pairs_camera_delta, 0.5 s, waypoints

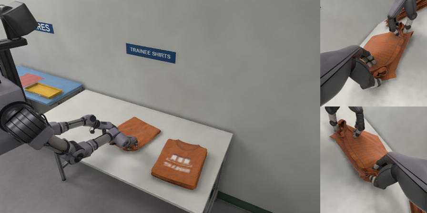R -207 287 1566, 9 77 63, 16 -64 75, 3, tips 16 45 121, 22 62 125, 5 62 125, -12 57 122, -30 57 109. L -352 215 1668, 23 77 59, -91 38 -14, 46, tips 15 -16 124, 23 -77 125, 5 -77 125, -14 -78 122, -35 -78 110. Base. Camera 1900, 2 -85 -53

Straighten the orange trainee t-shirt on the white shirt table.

R: position x=-2 y=+6 z=+0 rotation rx=-0.6 ry=-0.2 rz=+0.2 grip=-3 thumb thumb_x=+2 thumb_y=+18 thumb_z=-10 index index_x=-1 index_y=-17 index_z=-6 middle middle_x=+0 middle_y=-9 middle_z=-3 ring ring_x=+0 ring_y=-1 ring_z=+0 little little_x=-1 little_y=+1 little_z=+0 | L: position x=+5 y=+2 z=+1 rotation rx=+0.0 ry=+0.1 rz=-0.1 grip=-1 thumb thumb_x=+1 thumb_y=-1 thumb_z=+0 index index_x=+0 index_y=+0 index_z=+0 middle middle_x=+0 middle_y=+0 middle_z=+0 ring ring_x=+0 ring_y=+0 ring_z=+0 little little_x=+0 little_y=+0 little_z=+0 | base forward=+0 left=+0 turn_left=+0.0
